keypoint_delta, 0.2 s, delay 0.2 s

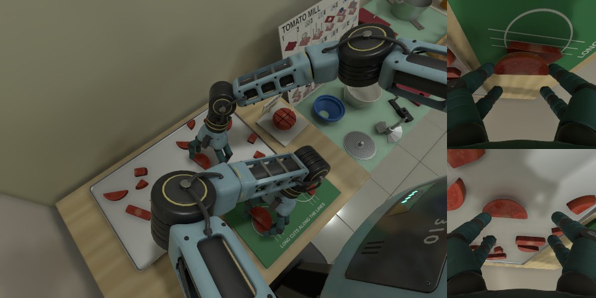R -35 647 268, -19 92 -34, 86 -1 -51, 78, tips 19 -47 131, 19 47 131, -19 47 131, -19 -47 131. L 111 644 87, -40 82 -42, 74 1 -67, 67, tips 18 41 131, 19 -42 131, -19 -36 131, -19 36 131. Base. Camera 1554, 2 90 43, 100 -2 0

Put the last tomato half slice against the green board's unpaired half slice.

R474503495496497512475499496t500500500i500500500m500500500r500500500 L540502503467495511502498505t500497500i500506500m500500500r500500500 B500500500
